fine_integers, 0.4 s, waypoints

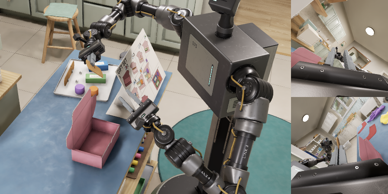R 530 -242 351, 35 94 3, 74 -25 -62, 2. L 505 64 404, 34 -89 29, -78 -10 62, 26. Base. Camera 1001 1154 1365, -37 -69 -62, -91 42 7
52992,-24208,35080,-15648,-4368,-9880,178,50541,6437,40436,13108,-3319,10467,2584,0,0,0

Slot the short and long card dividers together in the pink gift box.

53126,-23266,36190,-15215,-4111,-9979,44,50091,-2046,35221,11978,-2392,10071,2584,6,1,11
